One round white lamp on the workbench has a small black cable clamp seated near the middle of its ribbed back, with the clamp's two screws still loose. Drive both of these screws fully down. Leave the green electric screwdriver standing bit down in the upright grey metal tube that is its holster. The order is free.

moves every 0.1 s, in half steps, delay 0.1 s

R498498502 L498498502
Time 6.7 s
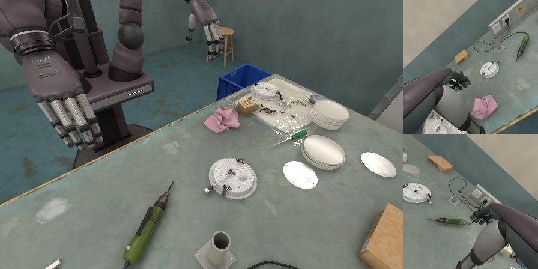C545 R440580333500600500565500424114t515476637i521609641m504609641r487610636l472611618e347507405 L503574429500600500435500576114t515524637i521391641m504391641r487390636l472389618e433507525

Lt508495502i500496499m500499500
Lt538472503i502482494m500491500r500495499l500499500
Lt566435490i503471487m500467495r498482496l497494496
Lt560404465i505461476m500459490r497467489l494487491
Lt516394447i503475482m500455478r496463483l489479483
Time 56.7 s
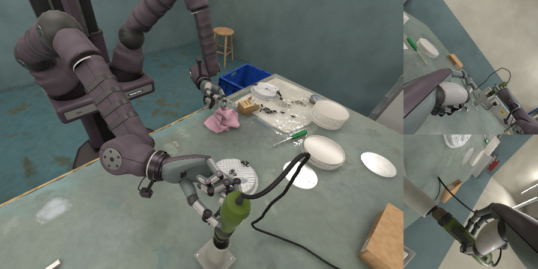C545 R516592288555495417583505555028t514522644i524566640m504564638r491533571l478532563e413551386 L509609397464500407407500536000t535411606i529382640m505469567r492471561l479470557e484528482

R498496502
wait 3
R498496494504500500500
R501496488510500503500
R503496482514500503500
R503494480514500505500
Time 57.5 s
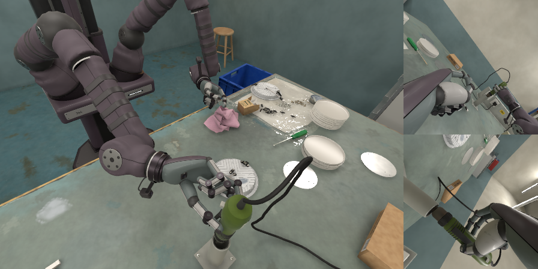C545 R517593286555500417583504555028t514522644i524566640m504564638r491533571l478532563e412552385 L509609397464500407407500536000t535411606i529382640m505469567r492471561l479470557e484528482

R501494484510500503500
R499494490
R498496496504498500500
hold
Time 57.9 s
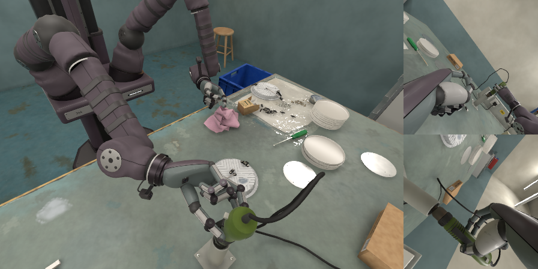C545 R517593284555504417583503555028t514522644i524566640m504564638r491533571l478532563e412553383 L509609397464500407407500536000t535411606i529382640m505469567r492471561l479470557e484528482

hold
hold
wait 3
R498496500502500500500
R498496496
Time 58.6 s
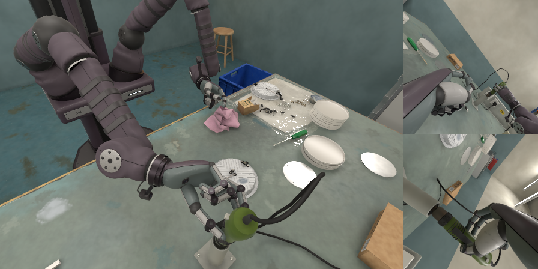C545 R517593284556505417583503556028t514522644i524566640m504564638r491533571l478532563e411553383 L509609397464500407407500536000t535411606i529382640m505469567r492471561l479470557e484528482

R498502496
R498508498502500500500
R498512502500500500500
R496514506496500498500
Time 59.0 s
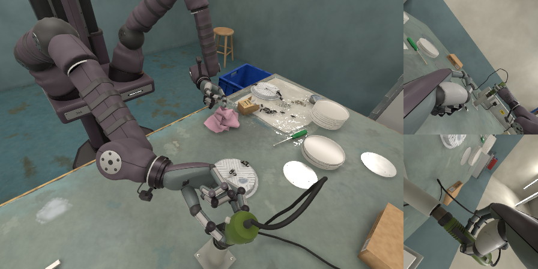C545 R518595283556507417583502556028t514522644i524566640m504564638r491533571l478532563e411554382 L509609397464500407407500536000t535411606i529382640m505469567r492471561l479470557e484528482

R495514512490500497500
R493514518486500495500
R493510518484500495500
R493510516486500495500
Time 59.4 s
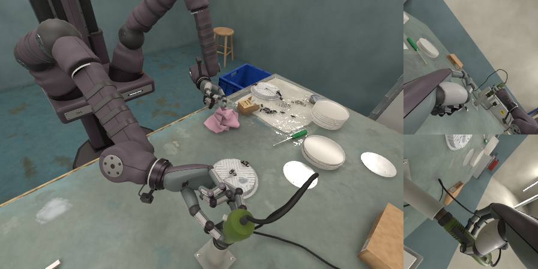C545 R517597285556499417583505556028t514522644i524566640m504564638r491533571l478532563e413555384 L509609397464500407407500536000t535411606i529382640m505469567r492471561l479470557e484528482

R495504510490500497500e513510511
hold
hold
hold
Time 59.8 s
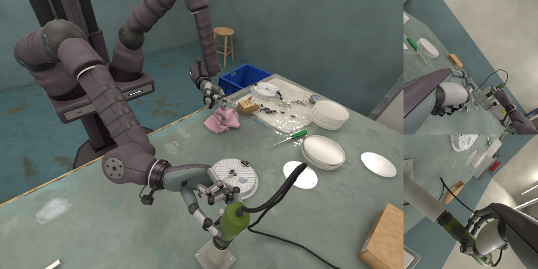C545 R517598286556496417583506556028t514522644i524566640m504564638r491533571l478532563e415556385 L509609397464500407407500536000t535411606i529382640m505469567r492471561l479470557e484528482

hold
R498500502
R498506502
R496510504498500498500
R496514504496500498500
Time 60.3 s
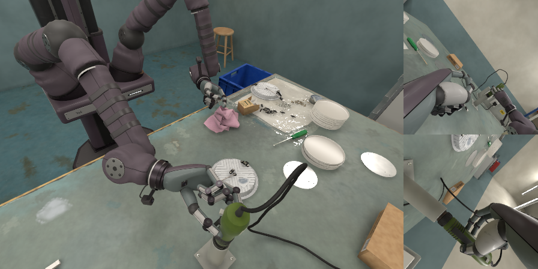C545 R517599286556496417583506555028t514522644i524566640m504564638r491533571l478532563e415557385 L509609397464500407407500536000t535411606i529382640m505469567r492471561l479470557e484528482

R496514506494500498500
R496514506492500497500
R495514508492500497500
R495514508490500497500
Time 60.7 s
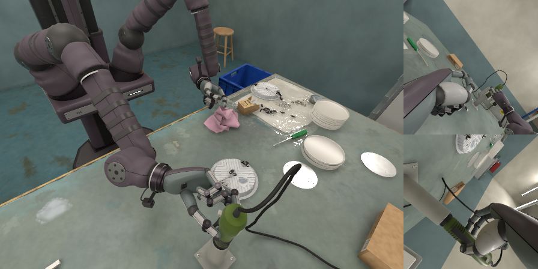C545 R516602287556492417583507555028t514522644i524566640m504564638r491533571l478532563e416559385 L509609397464500407407500536000t535411606i529382640m505469567r492471561l479470557e484528482

R496512506492500497500
R496510506492500497500
hold
hold
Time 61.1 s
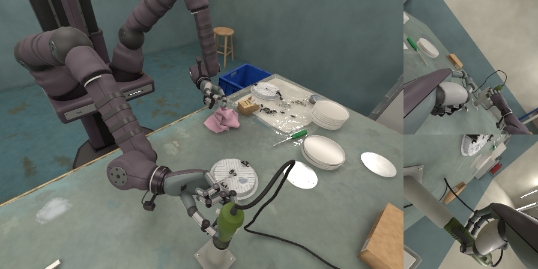C545 R516604288556488418583508555028t514522644i524566640m504564638r491533571l478532563e417560385 L509609397464500407407500536000t535411606i529382640m505469567r492471561l479470557e484528482

hold
hold
hold
Rt500507498i498490497m500493497
Rt500502499i499497499m500497499
